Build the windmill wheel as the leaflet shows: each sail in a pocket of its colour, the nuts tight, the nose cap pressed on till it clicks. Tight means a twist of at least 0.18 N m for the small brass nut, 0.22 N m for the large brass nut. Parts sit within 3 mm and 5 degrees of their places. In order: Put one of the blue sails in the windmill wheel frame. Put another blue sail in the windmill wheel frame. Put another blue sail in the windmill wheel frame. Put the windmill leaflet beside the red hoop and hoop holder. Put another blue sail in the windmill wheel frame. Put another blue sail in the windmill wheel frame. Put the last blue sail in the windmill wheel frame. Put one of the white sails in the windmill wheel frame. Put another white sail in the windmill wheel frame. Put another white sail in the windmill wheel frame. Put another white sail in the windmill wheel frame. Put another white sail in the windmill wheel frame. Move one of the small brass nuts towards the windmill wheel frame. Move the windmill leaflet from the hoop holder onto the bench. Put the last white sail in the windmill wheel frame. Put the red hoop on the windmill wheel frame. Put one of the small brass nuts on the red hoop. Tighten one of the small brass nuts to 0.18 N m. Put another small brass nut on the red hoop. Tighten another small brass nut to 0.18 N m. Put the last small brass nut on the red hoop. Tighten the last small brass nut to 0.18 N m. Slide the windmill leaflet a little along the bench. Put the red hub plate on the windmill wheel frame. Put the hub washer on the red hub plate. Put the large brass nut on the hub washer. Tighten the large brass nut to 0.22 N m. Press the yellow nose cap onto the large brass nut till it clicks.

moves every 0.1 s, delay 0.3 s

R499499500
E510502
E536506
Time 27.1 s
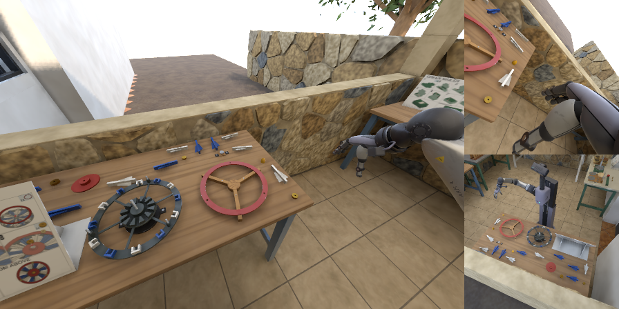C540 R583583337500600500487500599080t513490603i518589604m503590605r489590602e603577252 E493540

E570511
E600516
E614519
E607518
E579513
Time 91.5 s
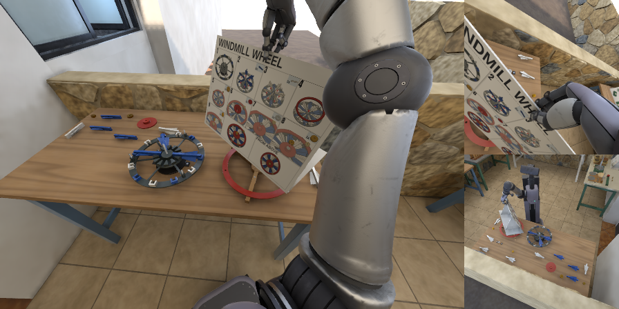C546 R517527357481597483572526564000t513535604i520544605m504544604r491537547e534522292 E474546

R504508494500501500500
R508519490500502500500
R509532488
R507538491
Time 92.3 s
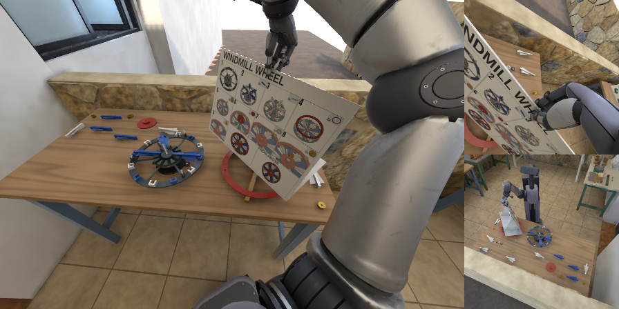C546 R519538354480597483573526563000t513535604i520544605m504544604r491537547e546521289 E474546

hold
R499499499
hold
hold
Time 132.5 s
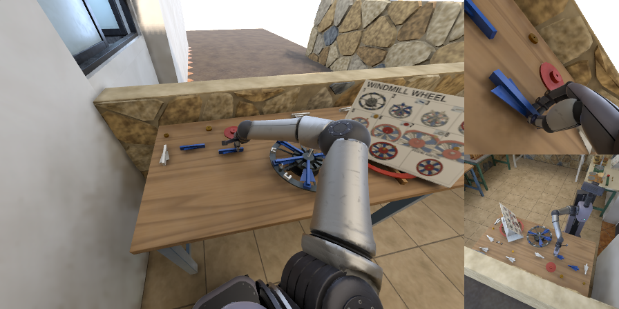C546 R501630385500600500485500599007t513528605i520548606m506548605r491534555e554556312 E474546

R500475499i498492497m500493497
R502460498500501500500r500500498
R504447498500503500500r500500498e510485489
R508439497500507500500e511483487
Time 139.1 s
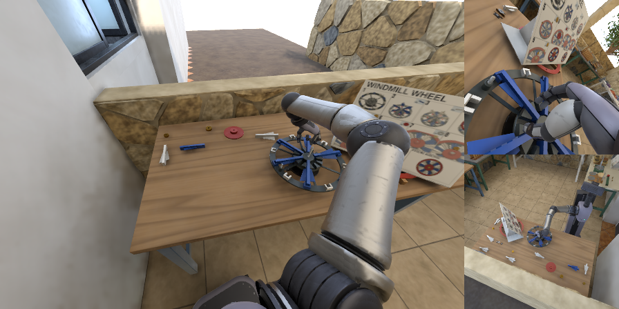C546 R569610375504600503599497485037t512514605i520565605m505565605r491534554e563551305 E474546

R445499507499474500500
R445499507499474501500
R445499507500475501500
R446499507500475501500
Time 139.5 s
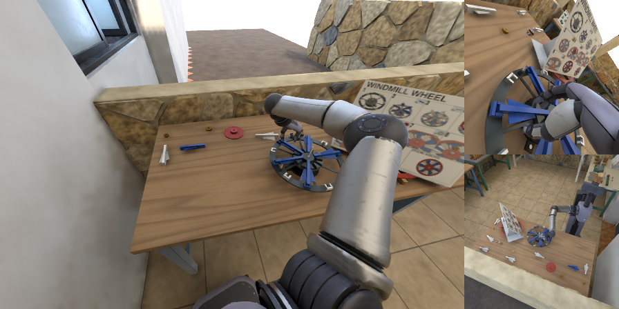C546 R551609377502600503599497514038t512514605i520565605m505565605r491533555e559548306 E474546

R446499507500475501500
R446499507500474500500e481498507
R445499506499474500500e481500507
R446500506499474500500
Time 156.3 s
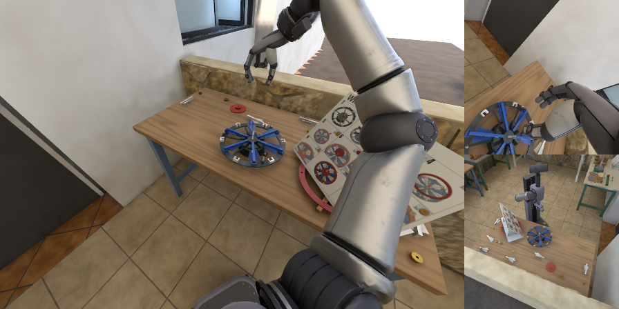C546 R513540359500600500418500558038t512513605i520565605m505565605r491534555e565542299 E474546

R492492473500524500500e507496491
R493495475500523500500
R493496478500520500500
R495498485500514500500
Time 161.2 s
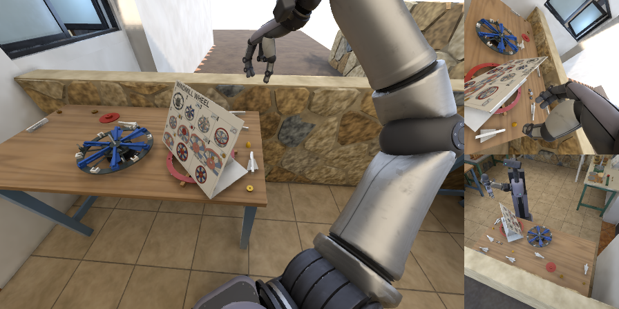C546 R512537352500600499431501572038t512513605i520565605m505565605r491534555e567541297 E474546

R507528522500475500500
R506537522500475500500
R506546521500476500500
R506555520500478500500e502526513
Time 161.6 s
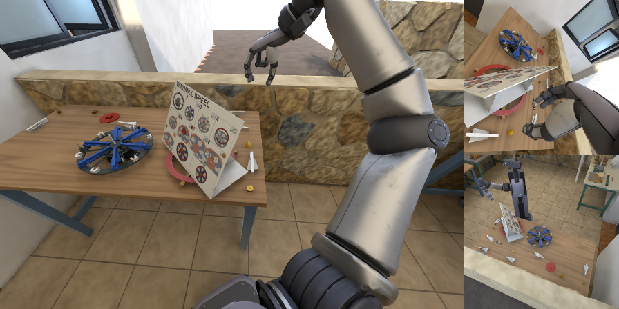C546 R514543360500600500413500550038t512513605i520565605m505565605r491534555e566545300 E474546

R506562518500480500500
R505567515500483500500
R504569512501485500500
R503570509501489500500
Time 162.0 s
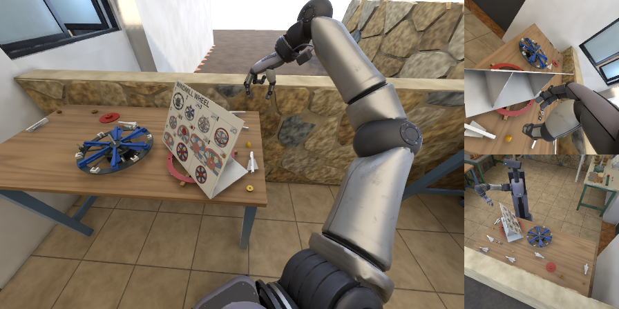C546 R516558366500600500404500528038t512513605i520565605m505565605r491534555e565549303 E474546

R502570506500491500500
R501570505500493500500
R501570504500494500500
R500568502e506524501
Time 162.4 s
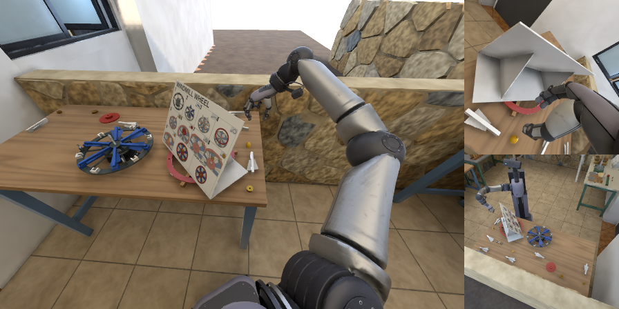C546 R517584371500600500401500511038t512513605i520565605m505565605r491534555e569561306 E474546

R501565501500498500500
R500558500500499500500
R500548500
R500531499501499500500
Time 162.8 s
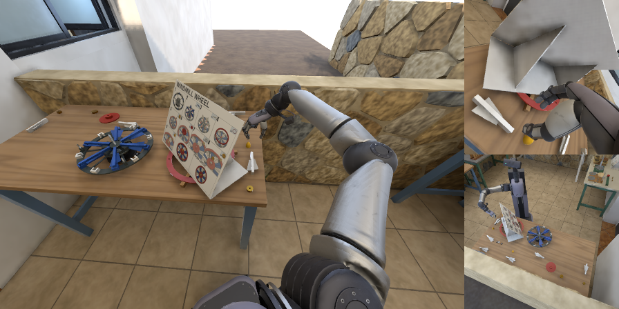C546 R518607372500600500400500506038t512513605i520565605m505565605r491534555e571568306 E474546

R500516499
hold
R499500499500500500500
hold
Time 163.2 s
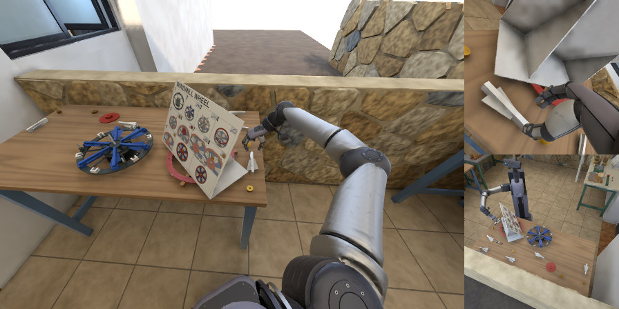C546 R518619372500600500400500505038t512513605i520565605m505565605r491534555e571571306 E474546

hold
R499510499t500506500i500495500m500495500
R499521499
R499529499t500506500i500495500m500495500
R499528499t500506500i500495500m500495500
R500519499t500506500i500495500m500495500
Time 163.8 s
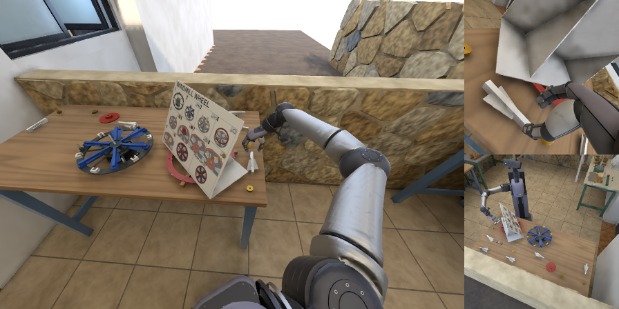C546 R518620372500600500400500505036t513514605i520564605m505564605r491534555e571572306 E474546

Rt500505500i500495500m500495500
R500502499t500505500i500495500m500495500
Rt500505500i500495500m500495500
Rt500506500i500495500m500494500
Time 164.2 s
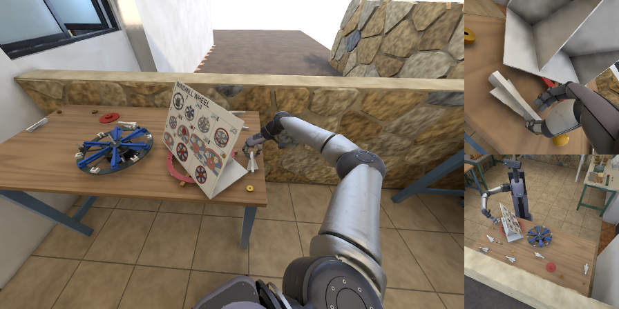C546 R518630372500600500400500505020t513523605i520556605m505556605r491534555e570574307 E474546

Rt500506500i500495500m500494500
Rt500506500i499494500m500494500
Rt500502499i499497500m500498499
Rt500508497i499497499m500497498
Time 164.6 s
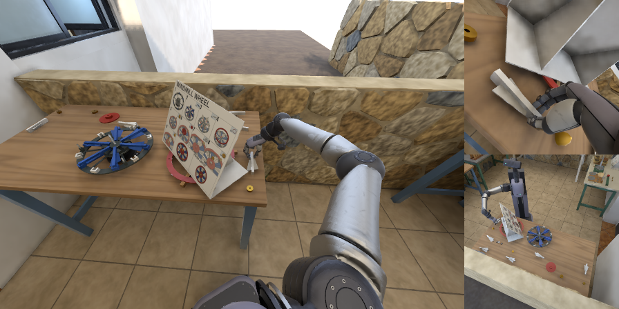C546 R518630372500600500400500505010t513528605i520551605m505551606r491534555e570574307 E474546

Rt501514495i499495498m499495497r500500497
Rt502518493i499494497m499493496
Rt502516494i499493497
R499497499t502516494m500492496r500500498
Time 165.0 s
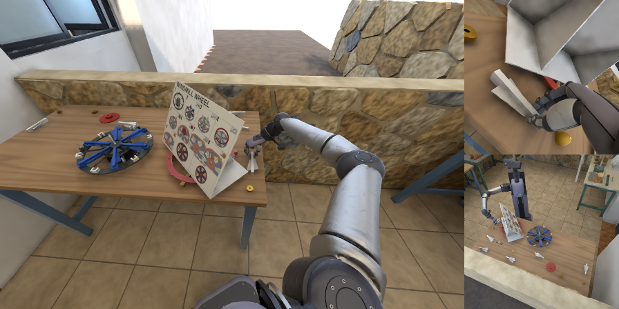C546 R518630372500600500400500505006t513530605i520548606m506549606r491534555e570574307 E474546

R499493499i498492497r500500498
R499481499r500500498
R499468498
R499453498500501500500r500500498
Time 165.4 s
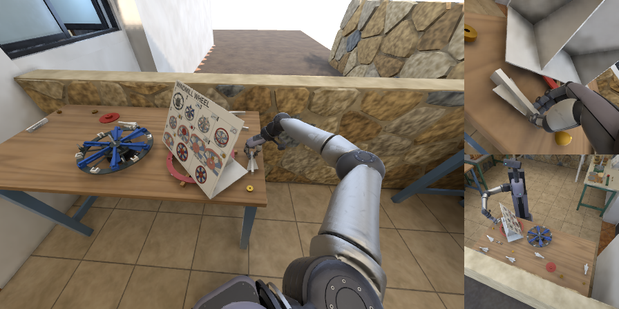C546 R518630372500600500400500505005t513531605i520549605m505549605r491534552e570574307 E474546

R499442498
R499434498500502500500e500485498
R499430497500502500500r500501498
R498428496500503500500
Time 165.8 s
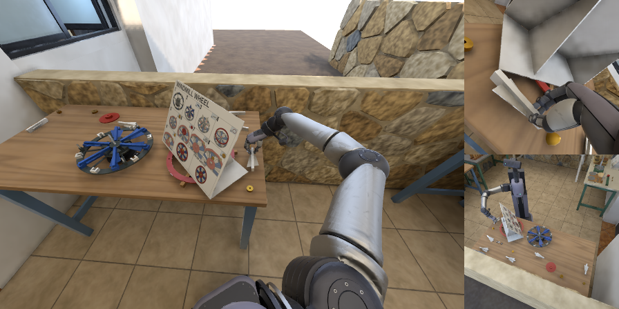C546 R518619372500600500400500505005t513531605i520549605m506549605r491534550e571570306 E474546

R498427495500504500500
R498426494500505500500
R497427492500507500500
R497427491500508500500
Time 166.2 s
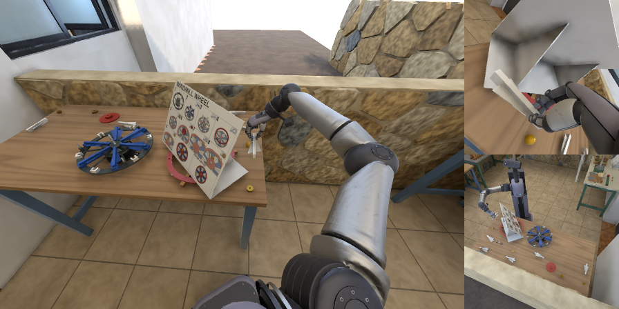C546 R518597371500600500400500508005t513531605i520549605m506549605r491535548e570564305 E474546

R496428489500510500500e488474499
R496428487499512499500e486473498
R495429485499515499500
R494432482500519500500
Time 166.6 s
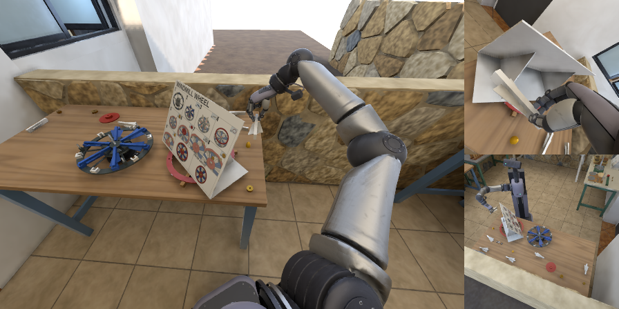C546 R517573369499600500401499516005t513531605i520549605m506549605r491535547e567555305 E474546

R493436480500521500500
R493445477500523500500
R492454477500524500500
R492464476500525500500
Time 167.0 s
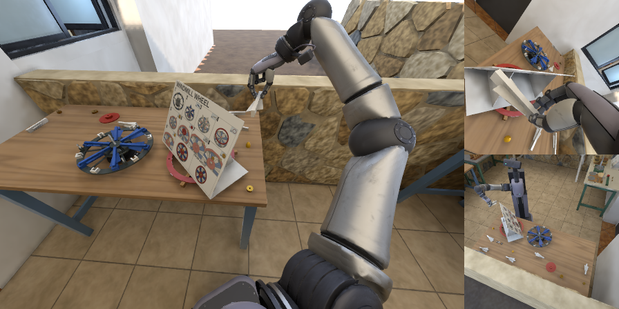C546 R516553365500600500405500530005t513531605i520549605m506549605r491535547e564549304 E474546

R492472476501525500500
R492480476500525500500
R492487477500525500500e508495489
R492492477500524500500t501515495i499492497r500501499e507497491
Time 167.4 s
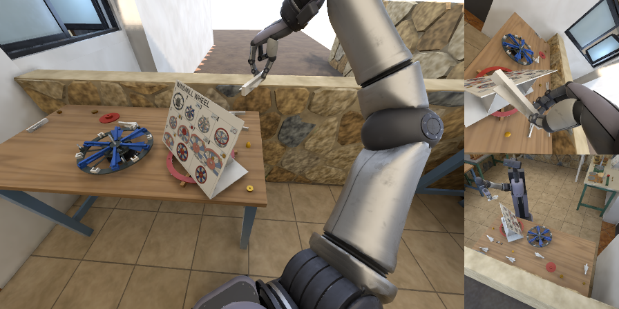C546 R513535357500600500418500557005t513531605i520549605m506549605r491535547e564540298 E474546

R492495477500524500500
R492497478500523500500
R493498481500520500500
R495499487500514500500
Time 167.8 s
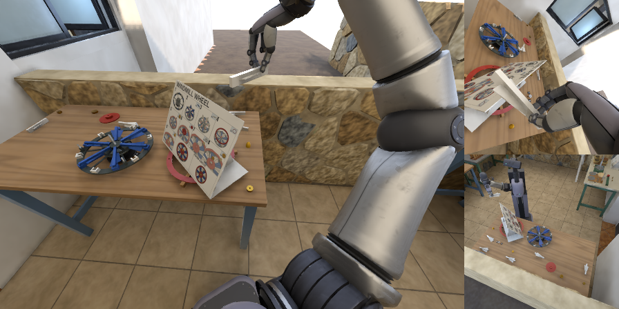C546 R511531350500600500437500578005t513531605i520549605m506548605r491536547e566538295 E474546

R497499493
hold
hold
hold
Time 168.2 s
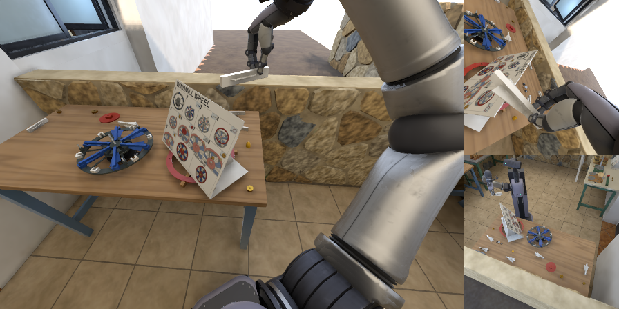C546 R510530345500600500454500589005t513531605i520548605m506549605r491536546e567536293 E474546

R499499499 B500501501
B504505507
B511512520
B519521535
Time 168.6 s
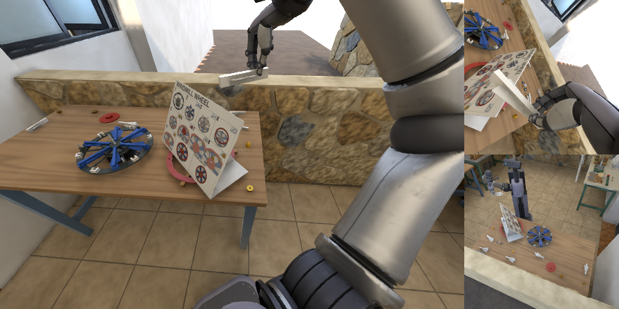C546 R509530344500600500456500590005t513531605i520548605m506549605r491536546e567536292 E474546

B525530549
B531538561
B535544570
B537547575
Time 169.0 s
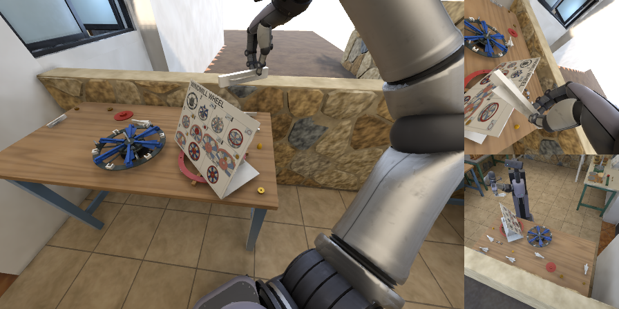C546 R509530344500600500456500590005t513531605i520548605m506549605r491536546e566536293 E474546

B538549577
B538548576
B536545572
B532540565
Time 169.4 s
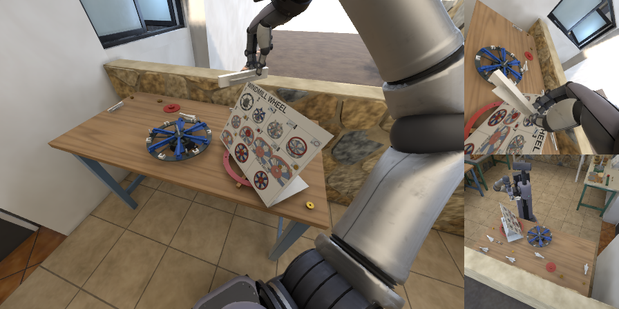C546 R509531344500600500456500590005t513531605i520548605m506549605r491536546e567536292 E474546

B527534555
B521526542
B514517528
B507508513
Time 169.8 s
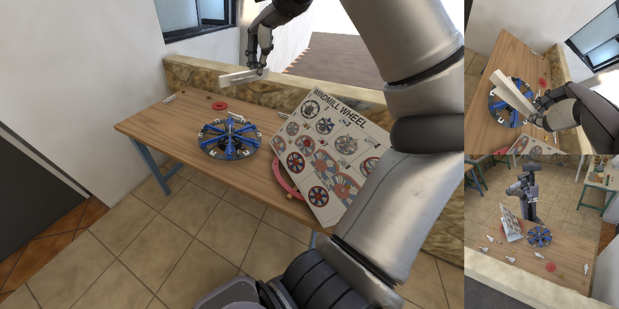C546 R510531344500600500456500590005t513531605i520548605m506549605r491536546e568536292 E474546

hold
hold
hold
hold
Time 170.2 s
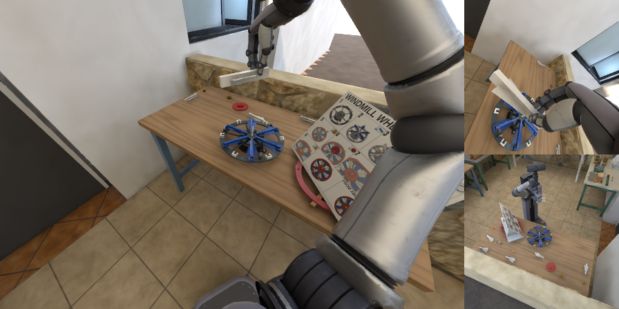C546 R510530344500600500456500590005t513531605i520548605m506549605r491536546e568536292 E474546

hold
hold
hold
R500501517500494500500
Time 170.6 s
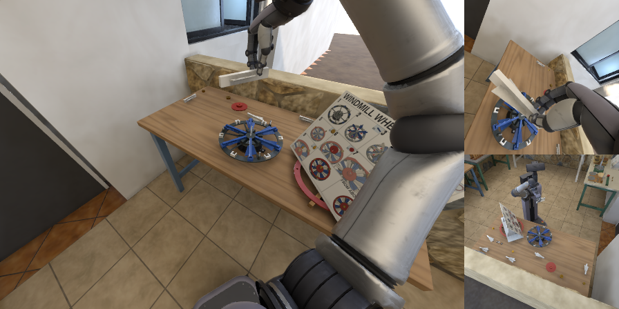C546 R509530344500600500456500590005t513531605i520548605m506549605r491536546e567536292 E474546

R499504535500487500500
R499512553500481500500
R499522561501478500500
R500534560501479501500
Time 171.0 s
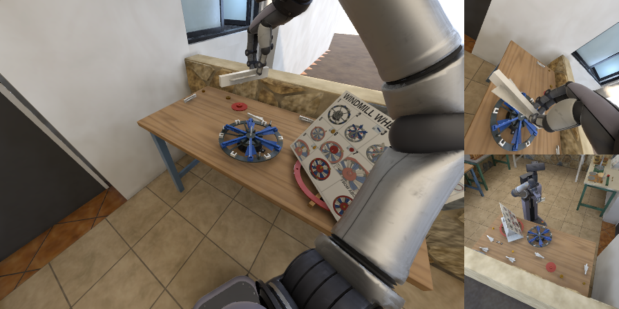C546 R509531348500600500452500587005t513531605i520548605m506549605r491536546e565536294 E474546

R500545554501481501500
R500554545501484501500
R500561537501486500500e501530519
R500565530501489500500
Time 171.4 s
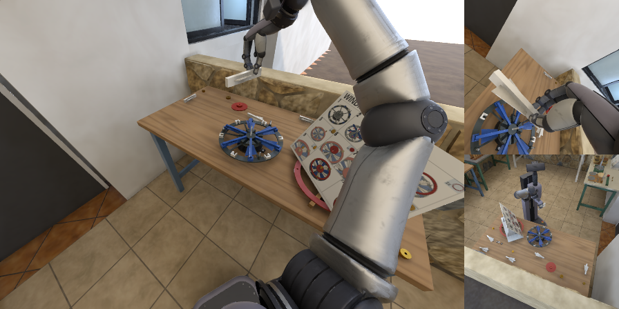C546 R509538365500600500434500575005t513531605i520548605m506549605r491536546e560538299 E474546

R500568524501491500500
R500570519501493500500
R500571514501495500500
R500572511500496500500
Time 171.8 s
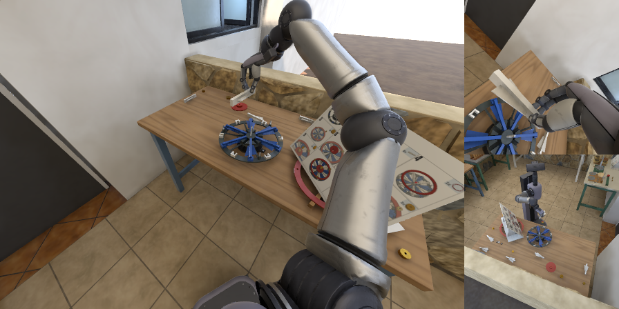C546 R509562379499600500422499563005t513531605i520548605m506549605r491536546e560549307 E474546

R500572508500497501500
R500571505e511530503
R500568502500498500500e510527501
R500560501
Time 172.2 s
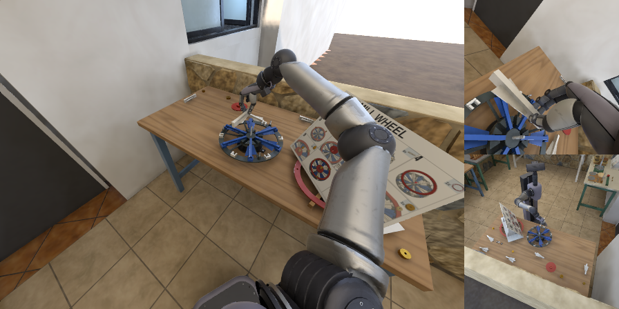C546 R509585384499600500419499559005t513531605i520548605m506549605r491536546e564558308 E474546

R499550500
R500533500
hold
hold
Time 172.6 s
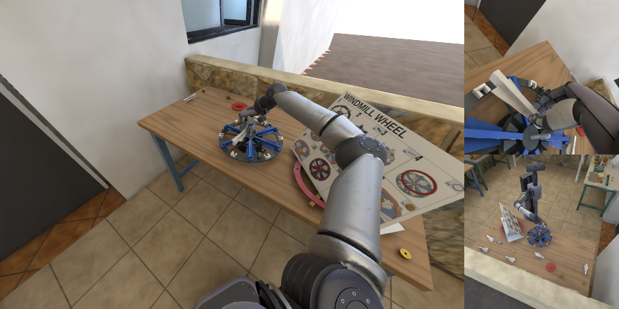C546 R509606385499600500418499557005t513531605i520548605m506549605r491536546e566566309 E474546

Rt502516494m499492497
hold
R499499499
R499502499
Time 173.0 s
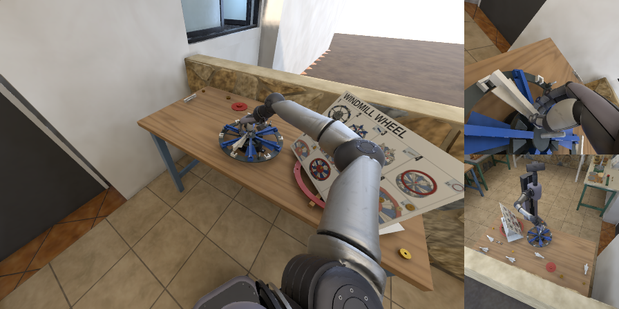C546 R510611385499600500418499557005t513531605i520548605m506548605r491536546e566567309 E474546

R499507498499501500500
R499511498
R499513499
R499512499
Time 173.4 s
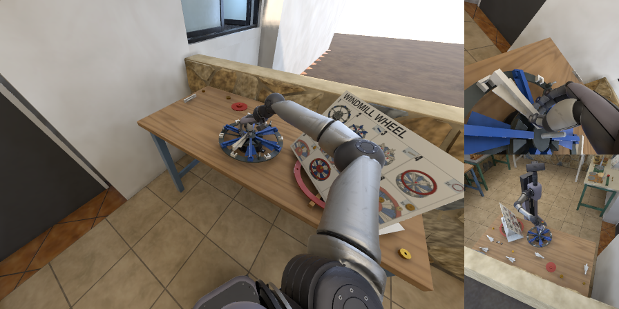C546 R510611385499600500418499557005t513531605i520548605m505548606r491536546e566567309 E474546

R499511499
R499508499
R500505499
hold
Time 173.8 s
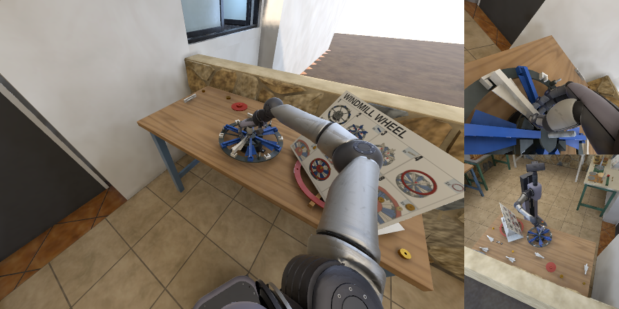C546 R509616385499600499418500558005t513531605i520548605m505548606r491536546e566568309 E474546

hold
hold
R499491498502500500500
R499483498504501499500
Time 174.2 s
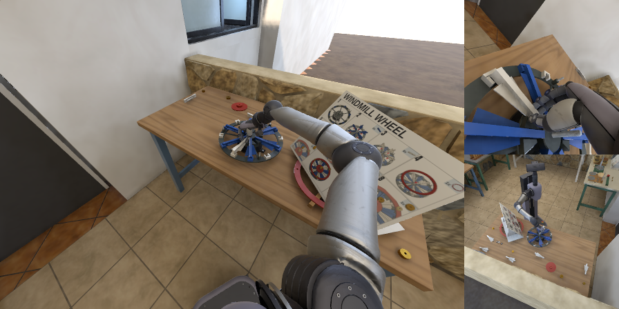C546 R509618385499600499418500558005t513531605i520548605m505548606r491536546e566569309 E474546

R499481498506501497500
R499485497507501497500
R499491498506500497500
hold
hold
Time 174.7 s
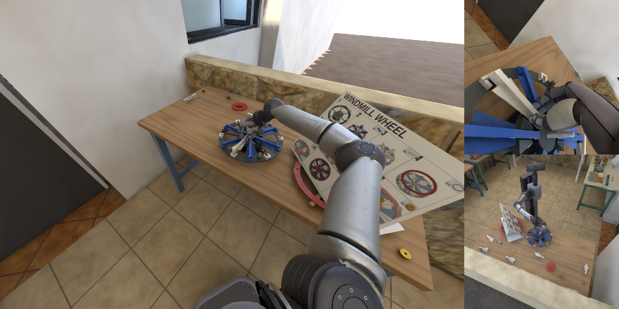C546 R509613385501600504419499558005t513531605i520548605m505548606r491536546e568567308 E474546

hold
hold
R500500499498500501500
R500501499496499502500
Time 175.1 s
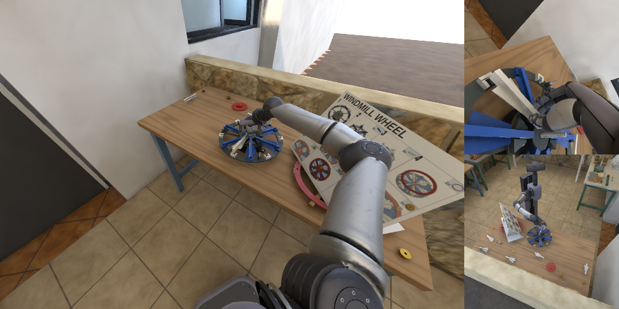C546 R509612385503600508419498558005t513531605i520548605m505548606r491536546e569567307 E474546

R500502500495499503500
R499502500495499503500
R499504500
R500506499
R500508499
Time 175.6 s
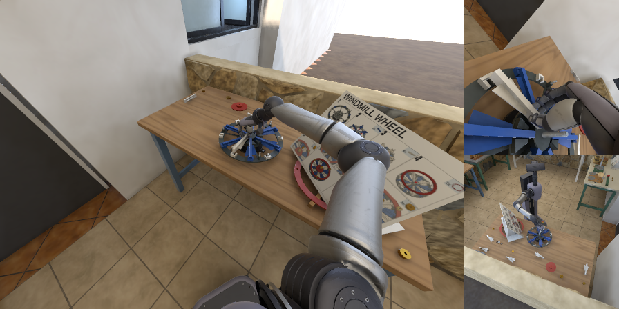C546 R510612385501600505418498558005t513531605i520548605m505548606r491536546e568567308 E474546

R500509499
R500509499
R500508499
R499505499
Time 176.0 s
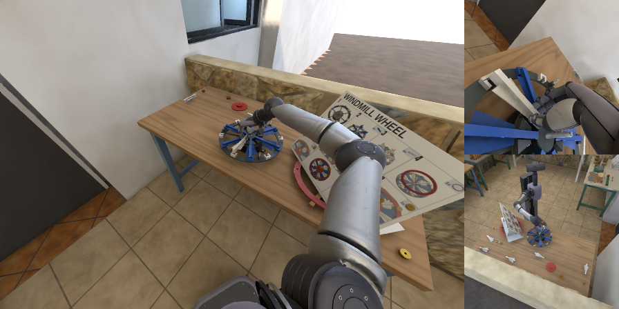C546 R509615385499600502418498557005t513531605i520548605m505548606r491536546e567568308 E474546

R499502499
hold
hold
R500500499t502512496i499495498m499494497
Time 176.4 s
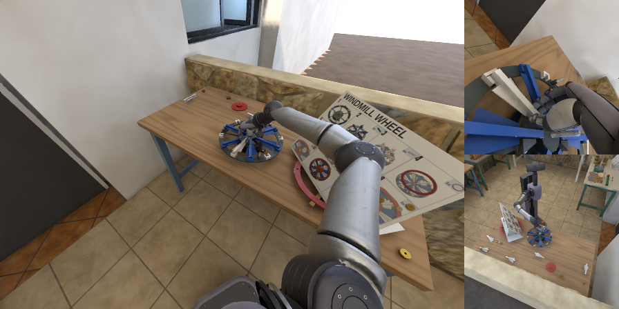C546 R510618385499600502418498557005t513531605i520548605m505548606r491536546e567568308 E474546

Rt501504499i500498499m500498499
Rt500499500i500501500m500501500
Rt500498500i500502500m500502500
Rt500497500i500503500m500504500
Rt500496500i500504500m500505500
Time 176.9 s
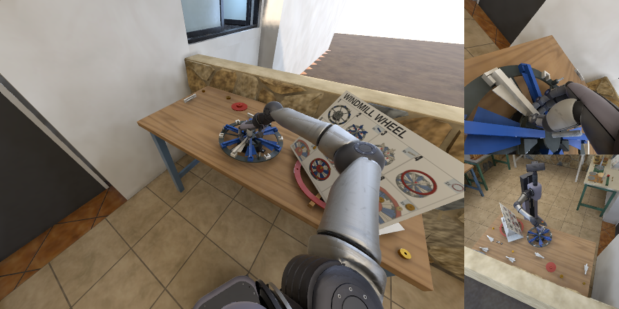C546 R510618385499600502418498557007t513529605i521549605m505549606r491536546e567569309 E474546

Rt500495499m500506500r500499504
R499499500t500497499m500506500
R499492500m500506501r500499504
R499484500r500499505
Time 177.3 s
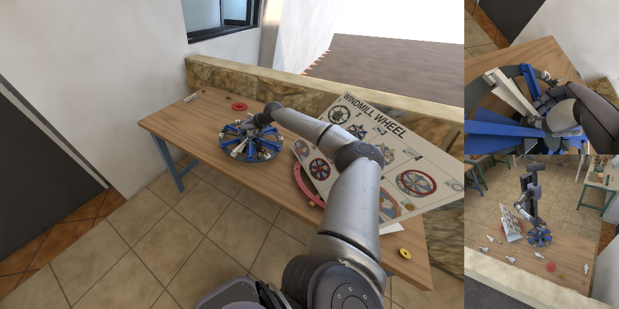C546 R510618385499600502418498557013t513526605i520553605m505551605r491536547e567569309 E474546

R499475500
R499469499t500501500m500499500r500499504e499495500
R499465498m500498500
R499465498
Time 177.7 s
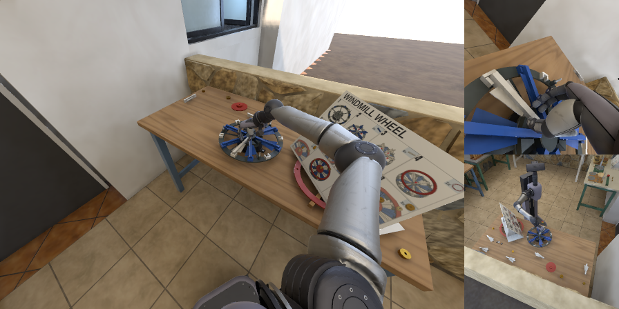C546 R510614385499600502418498557018t513524604i520554605m505557606r492534553e567567308 E474546

R499474499m500498500
hold
hold
hold
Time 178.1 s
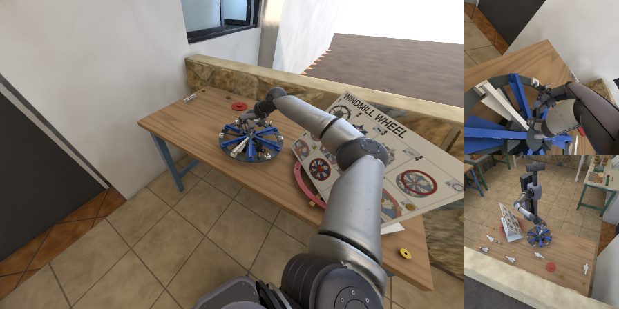C546 R510604385499600502418498557017t513525604i520554605m505555606r492534555e567566308 E474546

hold
B501500500
B506501500
B514502500
B522503500
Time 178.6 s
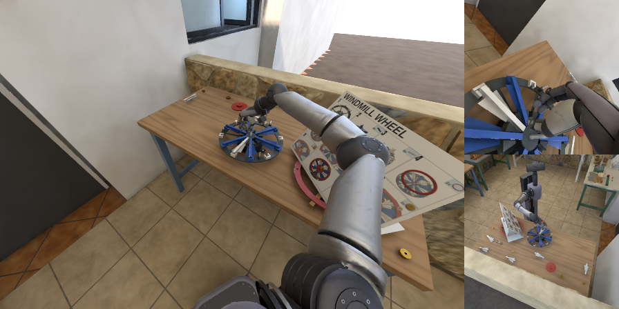C546 R509602385499600502418498557016t513525604i520554605m505554605r492534555e566564308 E474546

B529504500
R499500501 B535505500
B542506499
B548507499
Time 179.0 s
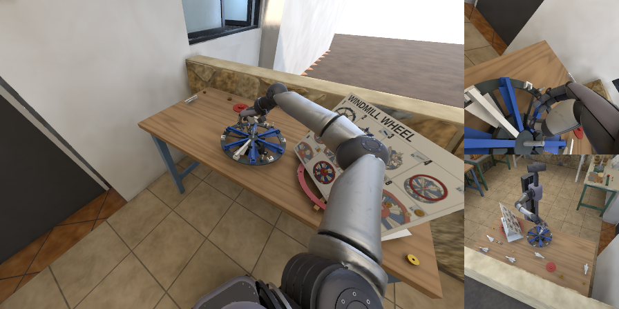C546 R509602385499600502418498557016t513525604i520554605m505554605r492534555e567564307 E474546

B554508499
B559508500
B563509500
B567509499
